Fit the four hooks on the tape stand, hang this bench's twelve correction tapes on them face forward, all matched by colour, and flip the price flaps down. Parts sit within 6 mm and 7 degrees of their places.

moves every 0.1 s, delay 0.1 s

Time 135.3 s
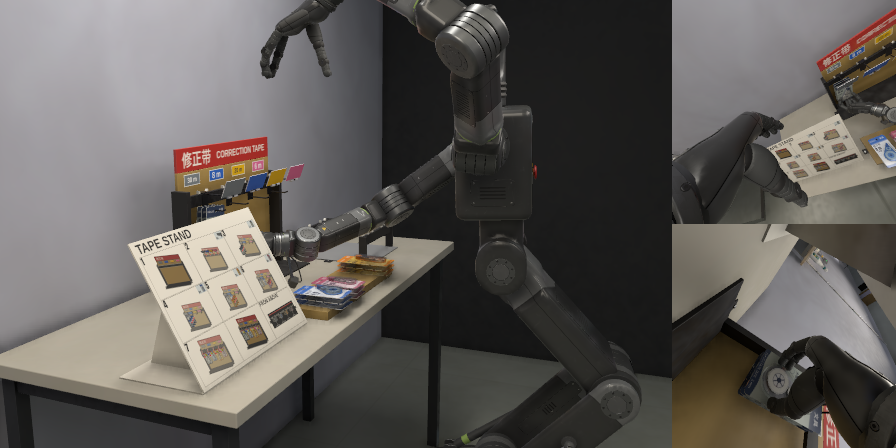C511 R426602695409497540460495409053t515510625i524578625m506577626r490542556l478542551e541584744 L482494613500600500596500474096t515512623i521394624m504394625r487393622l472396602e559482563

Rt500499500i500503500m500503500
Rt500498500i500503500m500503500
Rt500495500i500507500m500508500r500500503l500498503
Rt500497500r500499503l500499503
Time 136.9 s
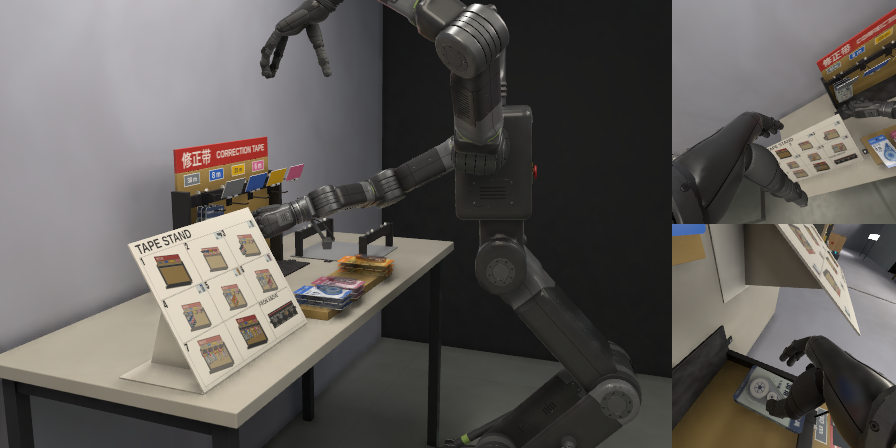C511 R446594686418545536460500408061t515509625i524585625m506585626r490540566l478539559e537572757 L482494613500600501596500474096t515512623i521394624m504394625r487393622l472396602e559482563

R533498488492500481500t500510500i499494500m500494499r500500498l501500499
R534501488492501481500t500501500i500499500m500499500r501500500l501500500
R534502488492501481500i500499500
R534502487491500481500i500502500m500502500r500500501
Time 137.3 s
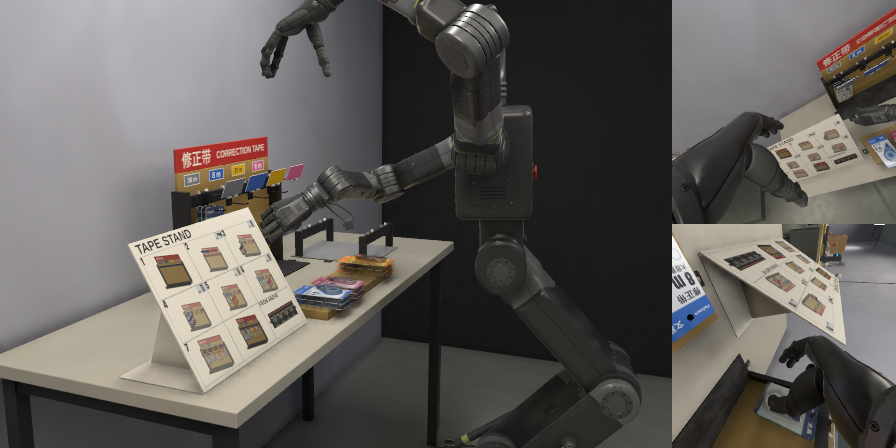C511 R461595681433568530460500409056t515512625i524583625m506583625r491540565l479539559e536571758 L482494613500600501596500474096t515512623i521394624m504394625r487393622l472396602e559482563

R533502487491500481500e499498498
R533503488492500481500
R533502488492500481500
R534504488492500481500
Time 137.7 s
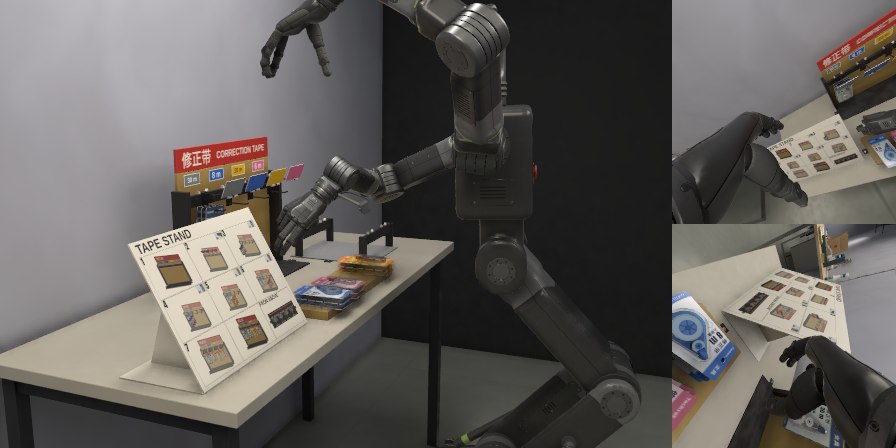C511 R475597675454586520460500408059t515510625i523584625m506584625r490540566l479539559e536571758 L482494613500600500596500474096t515512623i521394624m504394625r487393622l472396602e559482563

R534503488492500481500
R533504488492500481500
R532506488492500481500
R530510489492499482500
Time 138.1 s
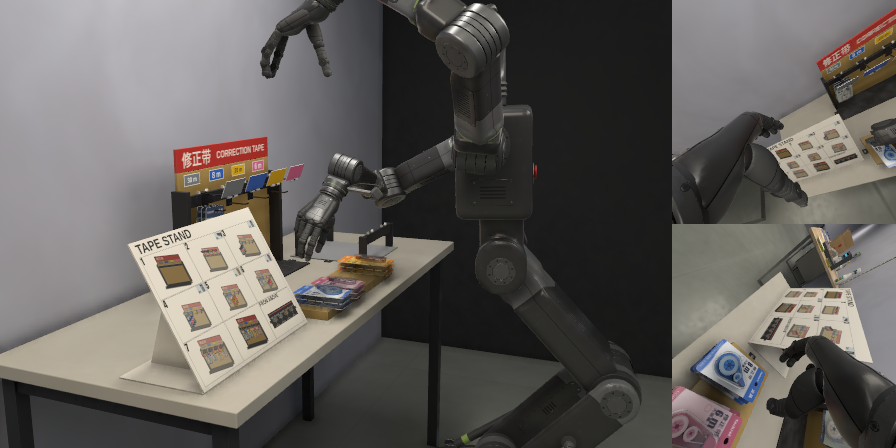C511 R489600669478597510460500408059t515510625i523584625m506584625r490540566l479539559e537574756 L482494613500600501596500474096t515512623i521394624m504394625r487393622l472396602e559482563

R526512490492499483500
R520512493494498486500
R512509496496498491500
R507506498498499495500
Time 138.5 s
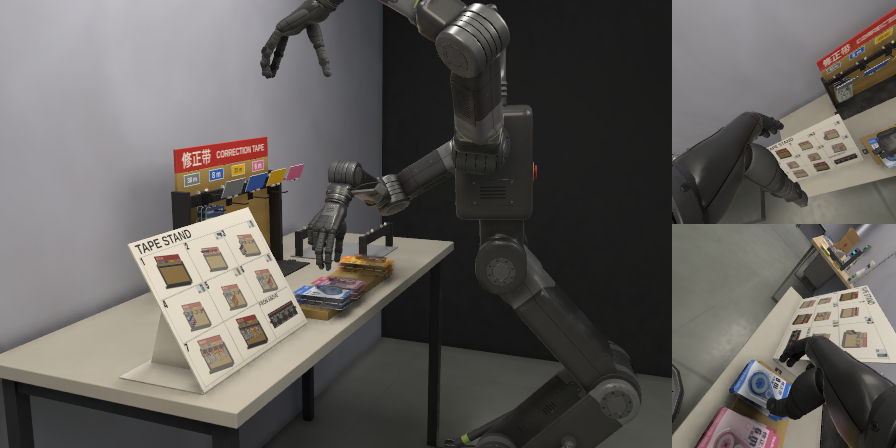C511 R499605665497600501462500407059t515510625i523584625m506584625r490540566l479539559e540579755 L482494613500600501596500474096t515512623i521394624m504394625r487393622l472396602e559482563

R504503499499500497500
R502501500
hold
hold
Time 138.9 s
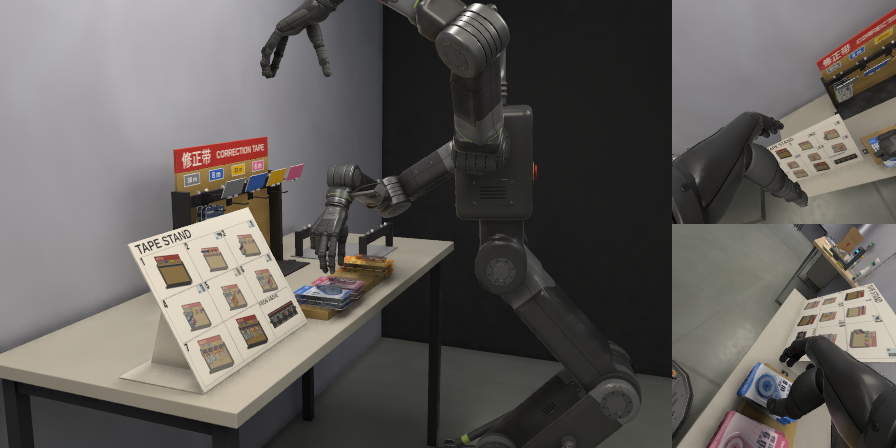C511 R499606665500600500462500407059t515510625i523584625m506584625r490540566l479539559e540580754 L482494613500600500596500474096t515512623i521394624m504394625r487393622l472396602e559482563

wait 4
R499507501
R498515502499500500500
R498524502
R498527502
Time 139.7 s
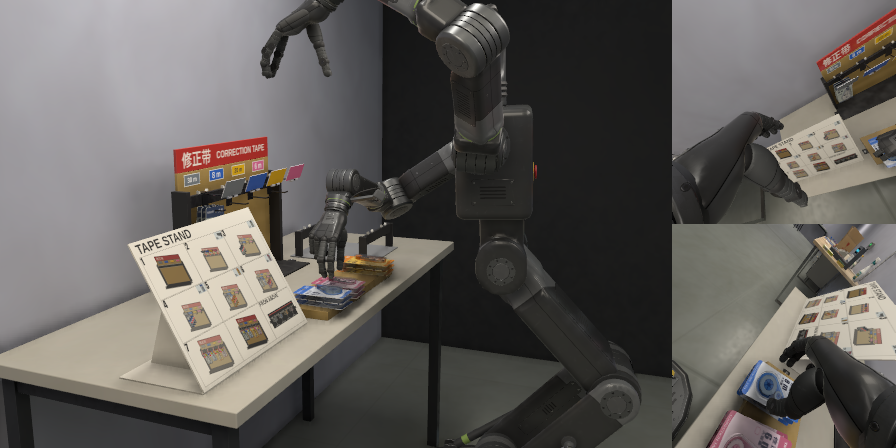C511 R499612665500600499462500407059t515510625i523584625m506584625r490540566l479539559e542582755 L482494613500600501596500474096t515512623i521394624m504394625r487393622l472396602e559482563

R499524501
R500518501
R501510501
hold
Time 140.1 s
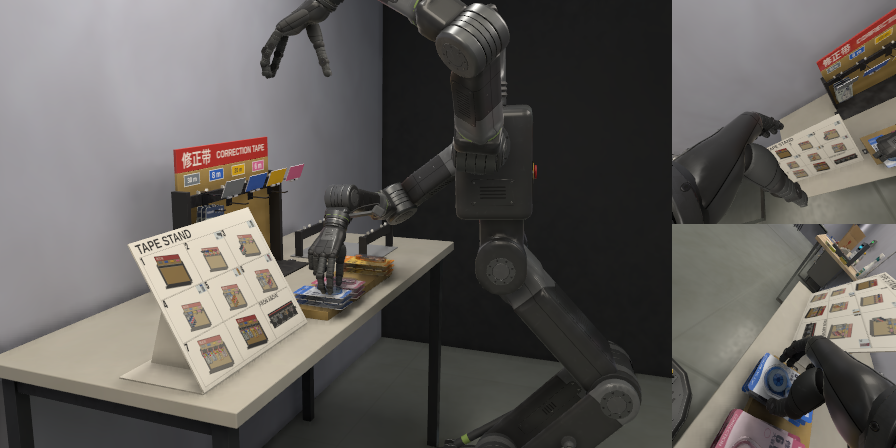C511 R498620665500600499462499407059t515510625i523584625m506584625r490540566l479539559e545585755 L482494613500600500596500474096t515512623i521394624m504394625r487393622l472396602e559482563

hold
Rt500503500i500497500m500497500
Rt500505500i500495500m500495500
hold
Rt500504500i500495500m500495500
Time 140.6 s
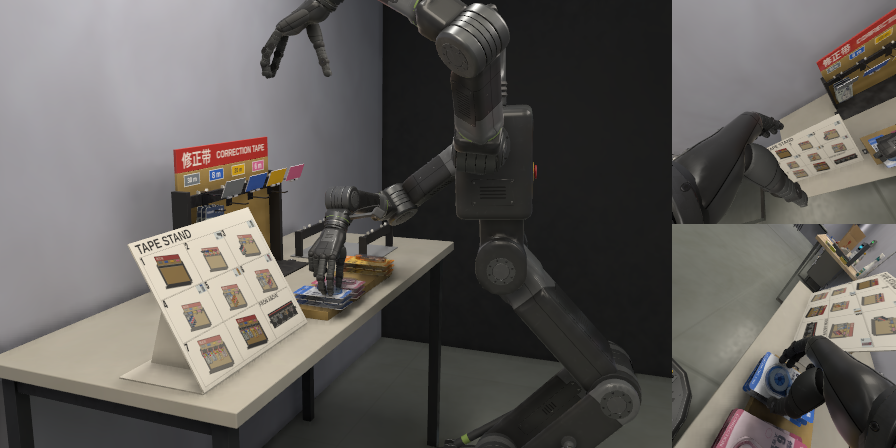C511 R498620665500600499462499407051t515513625i523579626m506580625r490540566l479539559e545585755 L482494613500600501596500474096t515512623i521394624m504394625r487393622l472396602e559482563

Rt500504500i500495500m500495500
Rt500504500i500495500m500495500
Rt500500499i500499500m500500501
Rt501509499i500496499m500497499r500500499l500500499
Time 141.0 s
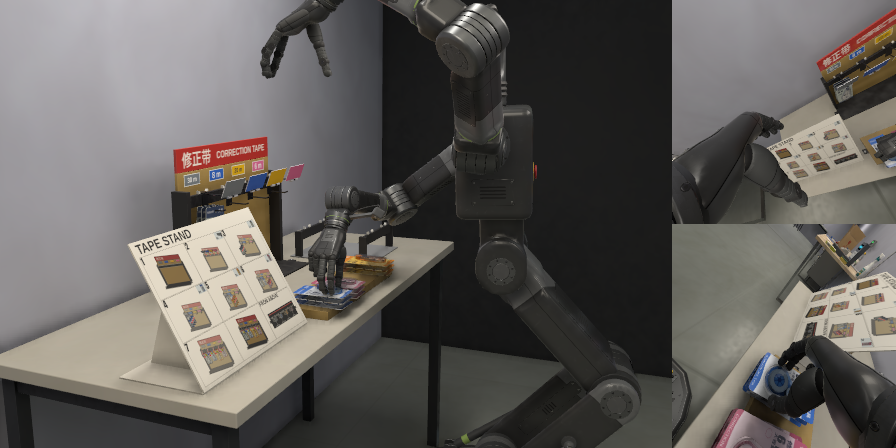C511 R498620665500600499462499407047t515514625i524576626m506576626r490540566l479539559e545585755 L482494613500600501596500474096t515512623i521394624m504394625r487393622l472396602e559482563

Rt501519497i499492499m500493498r500500497l500500497
Rt502526495i499488498m500489496
R500497500r500500497
R500486500t501525494i499486497m500487496r500500497l501501498
